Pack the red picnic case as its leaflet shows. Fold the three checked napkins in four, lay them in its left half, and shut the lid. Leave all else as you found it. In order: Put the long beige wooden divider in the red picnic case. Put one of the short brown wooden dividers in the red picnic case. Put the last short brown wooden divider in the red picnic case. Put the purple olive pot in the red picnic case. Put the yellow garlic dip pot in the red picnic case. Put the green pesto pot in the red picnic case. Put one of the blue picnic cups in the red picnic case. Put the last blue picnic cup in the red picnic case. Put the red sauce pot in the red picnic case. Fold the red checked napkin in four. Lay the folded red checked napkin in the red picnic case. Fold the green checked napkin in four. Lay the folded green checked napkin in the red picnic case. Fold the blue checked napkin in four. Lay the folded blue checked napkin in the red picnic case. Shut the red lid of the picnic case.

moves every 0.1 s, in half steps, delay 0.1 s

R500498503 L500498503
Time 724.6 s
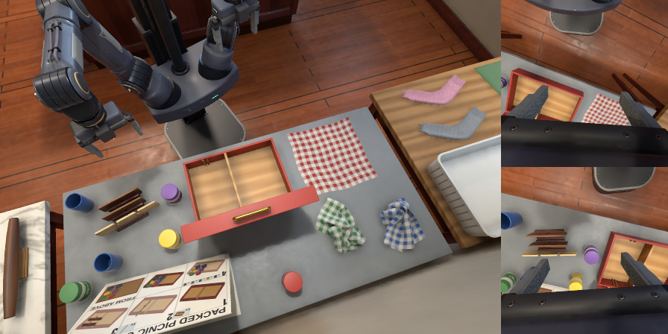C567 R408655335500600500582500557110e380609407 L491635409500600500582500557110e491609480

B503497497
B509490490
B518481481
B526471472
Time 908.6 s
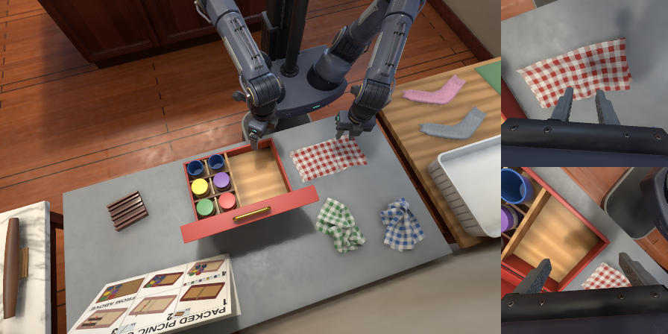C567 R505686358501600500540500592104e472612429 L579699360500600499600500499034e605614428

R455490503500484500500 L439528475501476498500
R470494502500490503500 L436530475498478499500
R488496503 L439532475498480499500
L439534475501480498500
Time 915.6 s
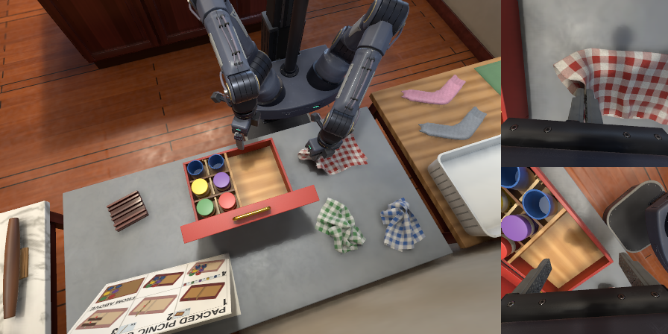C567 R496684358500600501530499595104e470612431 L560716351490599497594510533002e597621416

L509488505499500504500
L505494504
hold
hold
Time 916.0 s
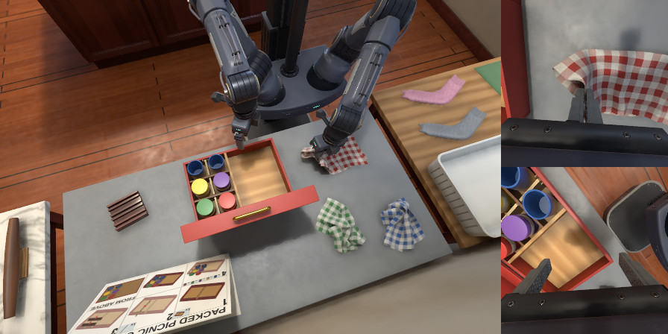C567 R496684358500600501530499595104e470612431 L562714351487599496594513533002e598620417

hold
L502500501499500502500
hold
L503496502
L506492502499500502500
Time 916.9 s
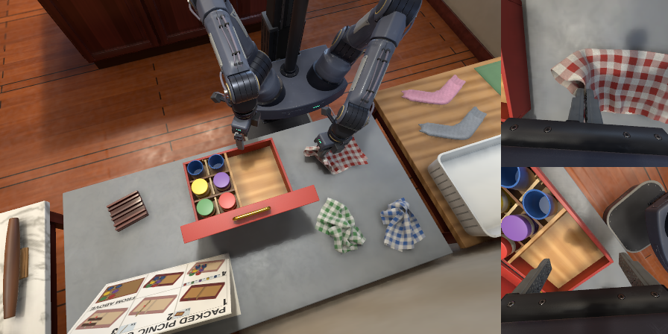C567 R496684358500600501530499595104e470612431 L566711352482598494593519532002e604618420

L531474512496502512500
L533480510496502512500
L533490510497500513500
L533500510496500515500
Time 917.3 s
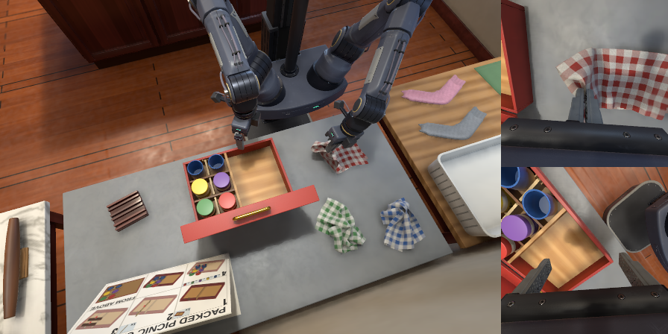C567 R496684359500600501530499595104e470612431 L572707354473596492591528530002e612616425

L530508511493502515500
L531512512493502515500
L531516512496502515500
L530520511496502515500
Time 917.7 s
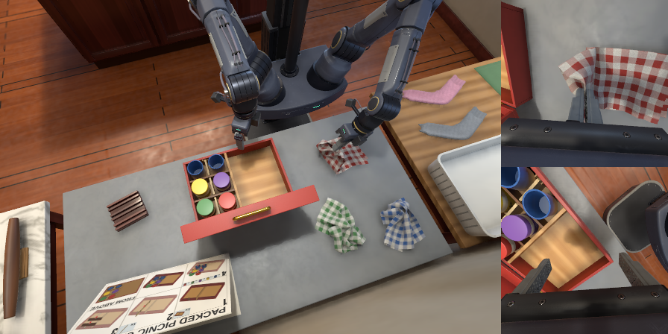C567 R496684359500600501530499595104e470612431 L579710356463592488588539528002e620616428

L530522511494502513500
L530522511496502512500
L528522509496500512500
L527524511496500512500
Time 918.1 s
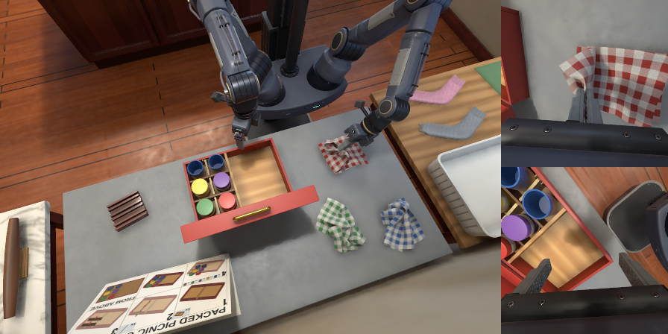C567 R496684358500600500530499595104e470612431 L585715358454588486584548525002e627618429

L527524511495502509500
L525522510495502509500
L524520509498500509500
L524520509498500509500
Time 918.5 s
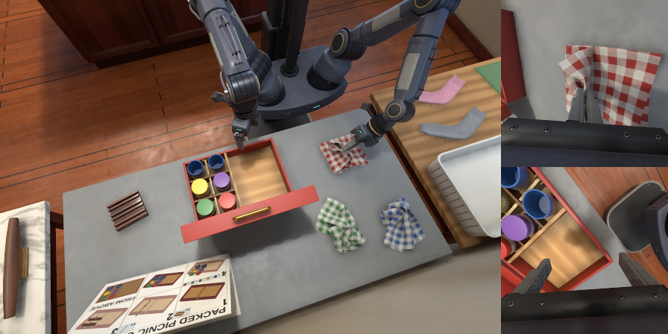C567 R496684359500600500530499595104e470612431 L590720360448584484581554524002e634621429

L521518509498500506500
L519516508498500503500
L518514506498500503500
L515512507499500504500
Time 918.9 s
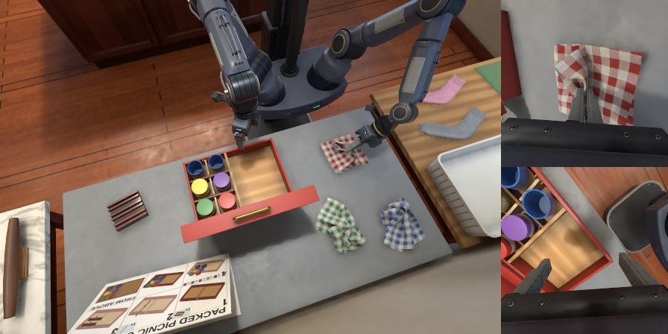C567 R496684359500600500530499595104e470612431 L595724361445582482579558523002e638623429

L512510507
L508506503499500502500
L503504502
hold
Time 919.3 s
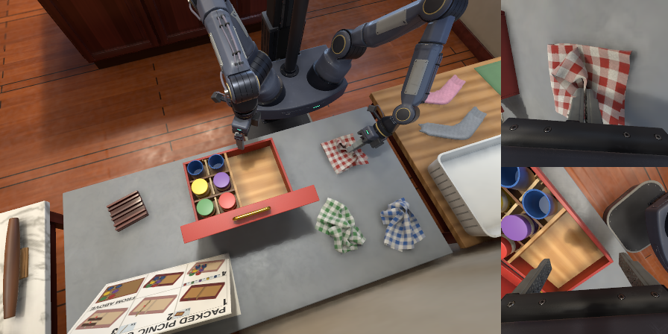C567 R496684359500600500530499595104e470612431 L597726362444581482578559522002e640624429

hold
L502498501
hold
L502498501500500500518
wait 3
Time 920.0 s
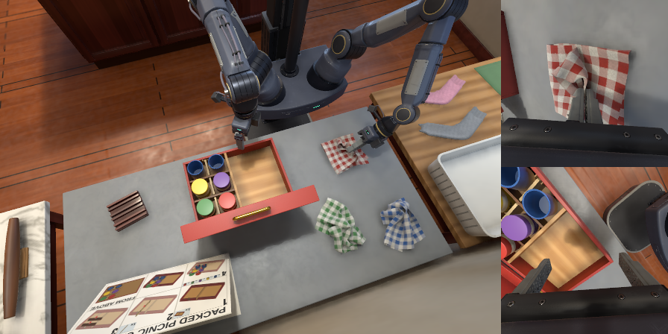C567 R496684359500600500530499595104e470612431 L597726362444581482578559522015e640624429

hold
hold
hold
hold
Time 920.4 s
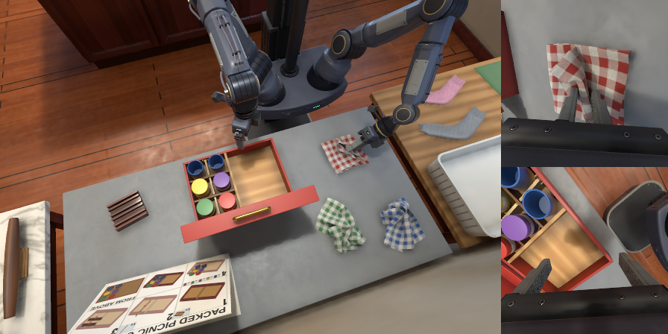C567 R496684359500600500530499595104e470612431 L597726362444581482578559522020e640624429

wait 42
L500498503
L502498504
R502498501 L506494505
R503500502 L510492503
R516500502500504500460 L516488505
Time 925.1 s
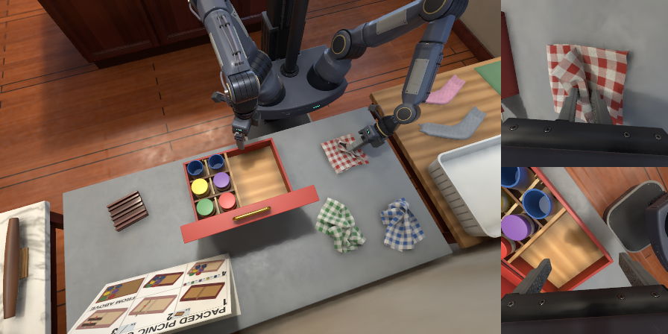C567 R496684358500600501530499595104e470612431 L598725362444581482578559522020e640624430

R532502502500510500460 L519484508
R551506500500518500460 L524476509
R570510499500524500500 L525470510
R584510500498528499460 L530466511498504499540
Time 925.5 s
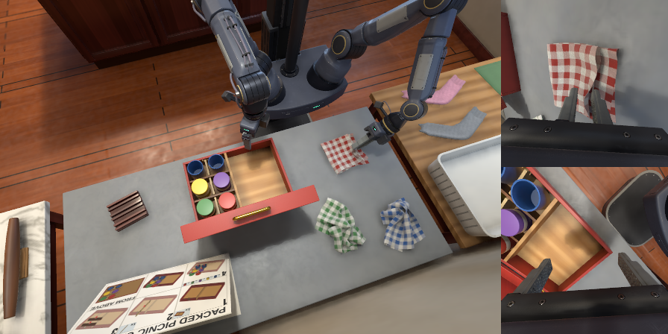C567 R507686358500600501542499591087e474611427 L603720364444581482578559522020e640622434

R592510499498530499460 L531462512497506498540
R595510499500532500460 L529462515497512495540
R600512499500532500468e569488470 L528462517495518491540
R597512500498532499500 L528466517491522485540
